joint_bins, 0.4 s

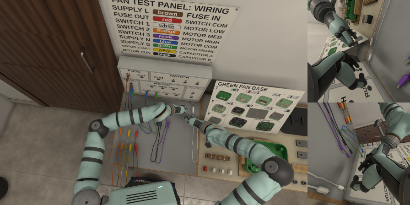R joints 133 66 -145 118 128 16 -63, 551 -171 103, 54 -1 -84, 23 96 14, 11, tips 14 23 90, 14 56 92, 6 37 62. L joints 89 29 -66 84 -136 57 145, 607 -88 110, 57 3 -82, -4 100 0, 10, tips 14 -23 91, 14 -56 92, 5 -36 63. Torso joints 176. Base. Camera 223 -11 1146, 35 5 -93, 14 -99 0

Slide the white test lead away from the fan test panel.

118 129 122 121 181 130 63 34 128 128 128 128 128 128 128 128 128 137 68 119 42 135 97 118 31 128 128 128 128 128 128 128 128 128 127 128 128 128
